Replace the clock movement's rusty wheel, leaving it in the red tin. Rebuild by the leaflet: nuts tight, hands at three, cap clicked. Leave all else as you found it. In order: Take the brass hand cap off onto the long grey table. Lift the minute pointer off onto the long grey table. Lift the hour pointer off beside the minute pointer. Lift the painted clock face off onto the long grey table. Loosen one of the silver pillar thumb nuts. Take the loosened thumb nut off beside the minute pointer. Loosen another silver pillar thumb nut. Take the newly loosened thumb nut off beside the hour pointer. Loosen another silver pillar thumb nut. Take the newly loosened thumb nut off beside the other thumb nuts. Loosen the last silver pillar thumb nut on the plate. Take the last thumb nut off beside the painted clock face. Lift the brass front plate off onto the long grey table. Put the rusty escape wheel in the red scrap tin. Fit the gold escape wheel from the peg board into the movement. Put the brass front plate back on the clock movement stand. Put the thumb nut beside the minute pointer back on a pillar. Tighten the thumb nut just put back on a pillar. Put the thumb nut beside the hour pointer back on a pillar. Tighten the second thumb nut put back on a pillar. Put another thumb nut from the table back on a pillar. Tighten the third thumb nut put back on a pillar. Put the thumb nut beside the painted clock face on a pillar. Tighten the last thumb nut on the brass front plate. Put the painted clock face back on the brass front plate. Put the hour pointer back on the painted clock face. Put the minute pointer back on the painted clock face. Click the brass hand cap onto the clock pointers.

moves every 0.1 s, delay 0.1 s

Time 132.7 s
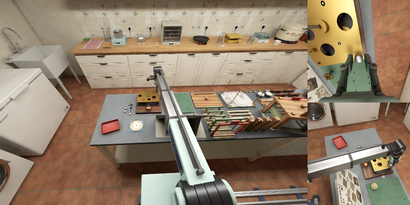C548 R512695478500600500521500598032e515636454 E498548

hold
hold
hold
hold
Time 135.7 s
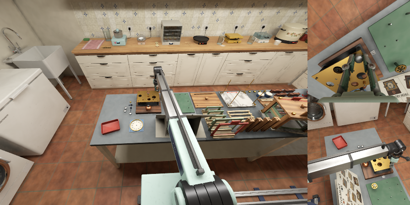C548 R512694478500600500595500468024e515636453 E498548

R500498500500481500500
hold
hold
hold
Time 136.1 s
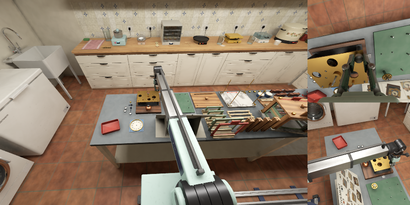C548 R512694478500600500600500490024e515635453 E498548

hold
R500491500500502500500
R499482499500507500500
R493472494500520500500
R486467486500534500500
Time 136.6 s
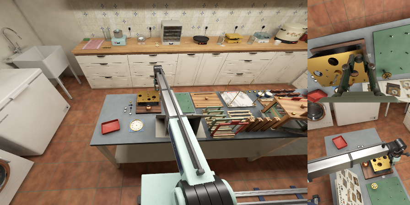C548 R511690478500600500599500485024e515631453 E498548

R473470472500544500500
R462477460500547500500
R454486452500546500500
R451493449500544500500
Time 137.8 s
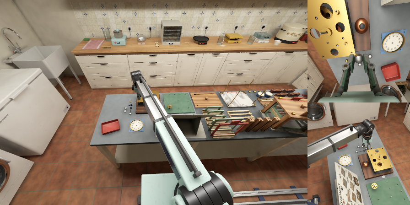C548 R468679433501600500486500401024e477622410 E498548

R455520453500553501500
R460534459500557501500
R470549469499558500500
R481559480499555500500
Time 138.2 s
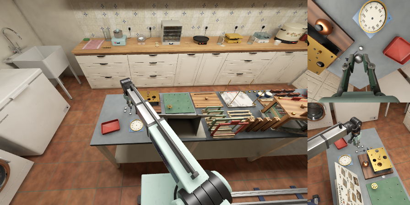C548 R451685416500600501430501429024e464628394 E498548

R491560490500548501500
R497555496500539501500
R499543499500526500500
R500532500500515500500
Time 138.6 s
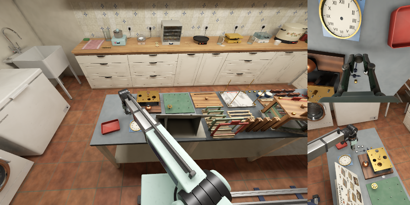C548 R447706411500600500402500482024e460645390 E498548

R500524500500507500500
R500519500
R500513500
hold
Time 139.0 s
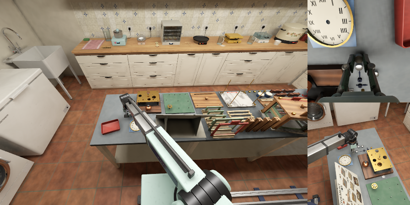C548 R446716411500600500400500495024e460654390 E498548

hold
hold
R500501500500500500513
hold
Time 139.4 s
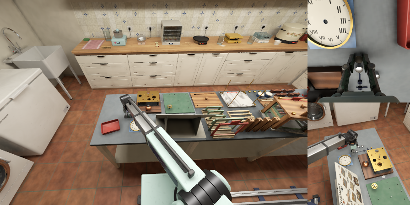C548 R446718411500600500400500495024e460656390 E498548

hold
hold
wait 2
R500489500
R500476500500500500505
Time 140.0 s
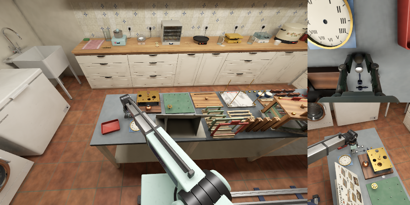C548 R446718411500600500400500495037e460656390 E498548

R500459500
R501446500
R504437504
R509435510
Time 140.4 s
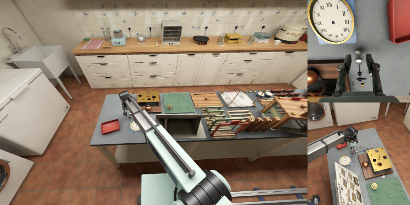C548 R447703411500600500400500495042e460640390 E498548

R518441521
R527451533
R537467544
R542481551
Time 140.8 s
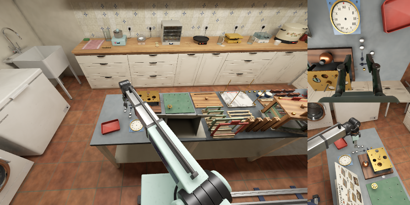C548 R453682419500600500400500495042e467624399 E498548

R546492554
R546497555
R547500555
R546501555
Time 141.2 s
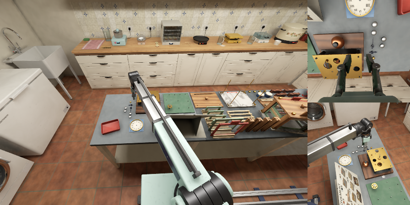C548 R469679438500600500400500495042e481622417 E498548

R544504553
R540507548
R531513537
R521518524
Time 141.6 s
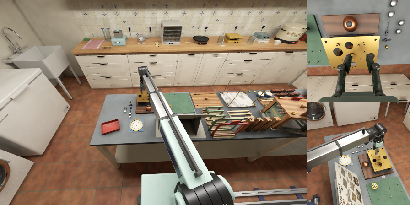C548 R485681456500600499400500495042e493624434 E498548

R510525512
R504529505
R501531501
R500528500
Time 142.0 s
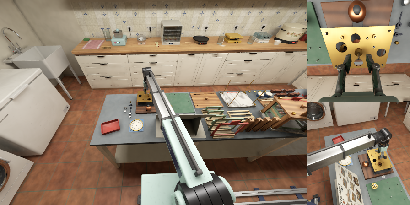C548 R489690461500600500400500495042e495633437 E498548

R500519500
R500511500500500500460
R500504500500500500460
R500501500500500500460
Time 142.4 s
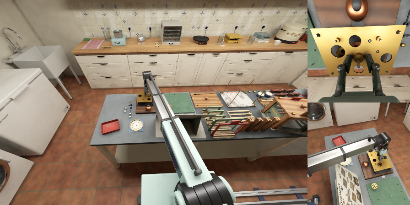C548 R489696461500600500400500495042e495637437 E498548

R500500500500500500469
hold
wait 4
R500492500
R500484500
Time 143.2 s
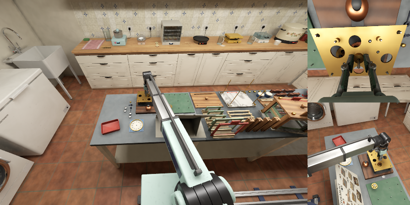C548 R489696461500600500400500495027e495637437 E498548

R500475500
R500470499
R500467499
R499468500
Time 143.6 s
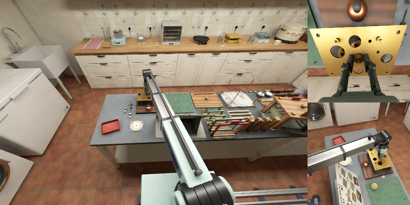C547 R488689460500600500400500497027e494630435 E498548

R495469499
R487473500
R469478501
R451483501
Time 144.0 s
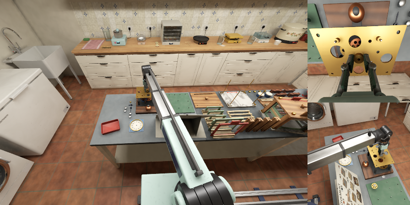C547 R485680460500600500400500497027e490622436 E498548

R436490501
R429494502
R426495502
R425496502
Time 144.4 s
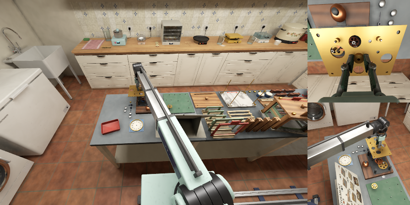C547 R463678461500600500400500497027e468621438 E498548

R425496502
R426496502
R426496502
R427496502
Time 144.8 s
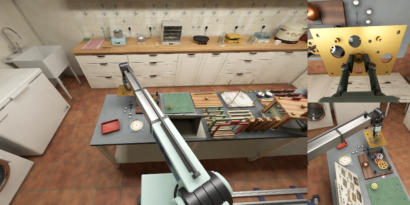C548 R436678462500600500400500497027e444621440 E498548

R428500502
R431506501
R443522501
R459538501
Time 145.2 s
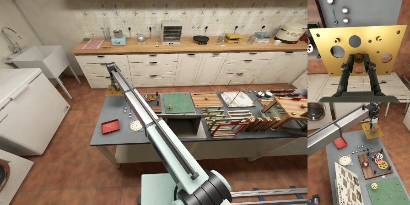C548 R415682462500600500400500496027e428625441 E498548

R477554500
R491562500
R498559499
R501550499
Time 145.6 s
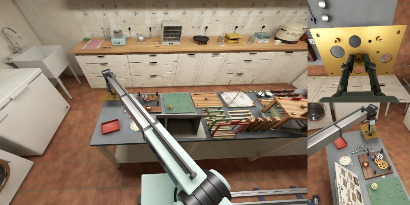C548 R403700463500600500400500496027e418641442 E498548

R501535499
R501523499
R501515499
R501511499
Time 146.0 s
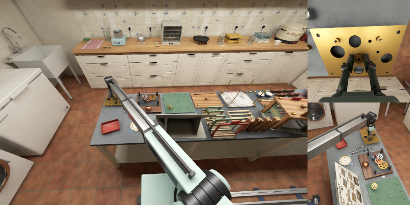C548 R403717463500600500400500496027e417658442 E498548

R501506499
hold
hold
R500501499500500500514
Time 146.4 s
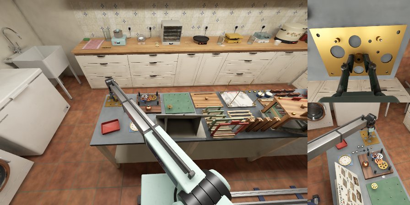C547 R402717464500600500400500497027e416656443 E498548

hold
hold
hold
hold
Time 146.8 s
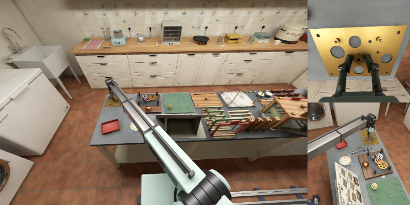C548 R403718464500600500400500495042e417657444 E498548

hold
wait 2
R500490500
R501477500500500500484
R502460500
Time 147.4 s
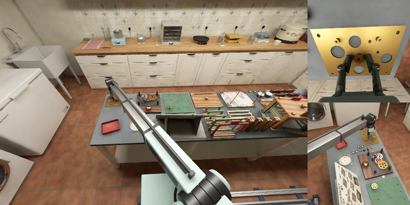C548 R403715464500600500400500495042e417654443 E498548

R506448500
R516442499
R528443497
R544455495
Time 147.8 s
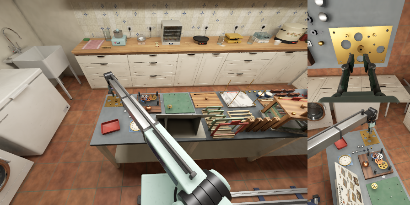C548 R406698464500600500400500495026e419641443 E498548

R557468494
R566483494
R569492493
R570498493
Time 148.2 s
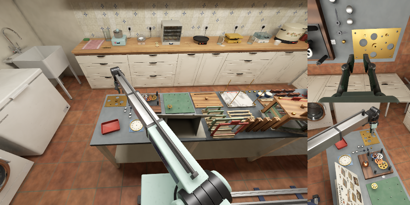C548 R429687461500600500400500495026e442629440 E498548

R570500493
R570500493
R569501493
R567501494
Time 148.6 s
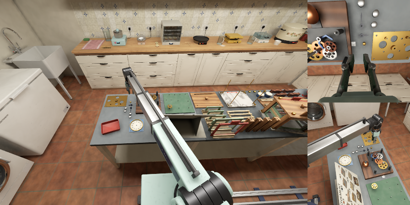C548 R451687459500600500400500495026e459629437 E498548

R562502494
R549503495
R535504496
R520503498
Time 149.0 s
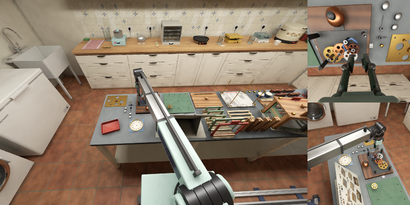C548 R473688457500600500400500495026e482630433 E498548

hold
hold
hold
hold
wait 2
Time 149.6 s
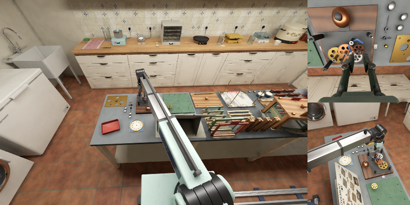C548 R475688457500600500400500495026e483630433 E498548

hold
R500507500
R500515500
R500522500
R500524500
R500523500
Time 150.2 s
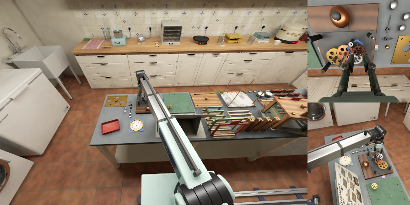C548 R475693457500600500400500495026e483636433 E498548

R500520500
R500514501
R500509500
hold
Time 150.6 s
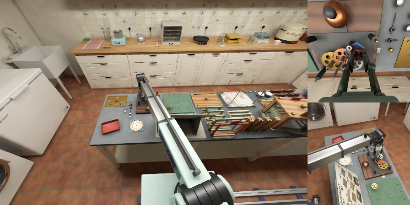C548 R475700457500600500400500495026e483641433 E498548

hold
R500500500
R500500500500500500474
hold
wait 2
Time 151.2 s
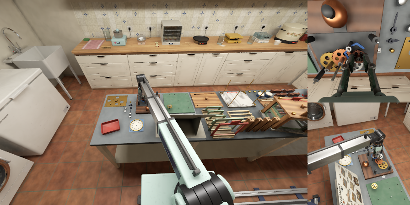C548 R475701457500600500400500495026e483641433 E498548

hold
hold
hold
hold
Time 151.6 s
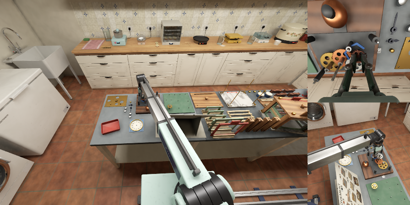C548 R475701457500600500400500495013e483641433 E498548

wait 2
R500491500
R500482500
R500474500
R500472500
R500471500
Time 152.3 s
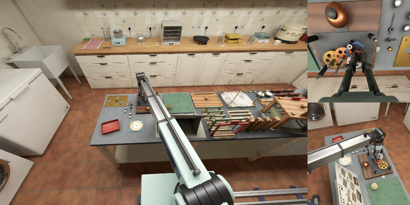C548 R475696457500600500400500495013e483637433 E498548

R500471500
R498470498
R494471493
R484475481
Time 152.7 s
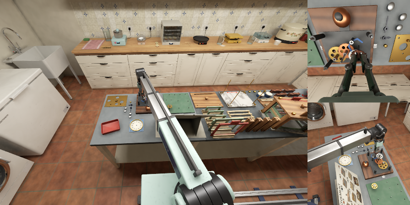C548 R475684456500600500400500495013e483625432 E498548

R473481468
R463488456
R457494449
R455498446
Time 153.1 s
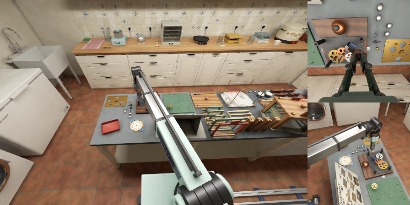C548 R465678445500600500400500495013e473621419 E498548

R454499446
R454500446
R454500446
R454500445
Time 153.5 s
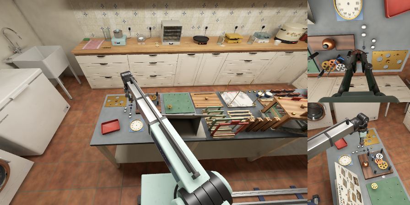C548 R451677428500600500400500495013e463621406 E498548

R454500445
R454500445
R454500446
R455501446
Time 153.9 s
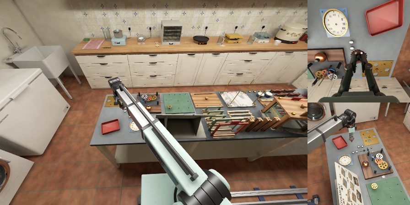C548 R434678408500600500400500495013e449621388 E498548

R455504447
R459515451
R465528458
R476542471
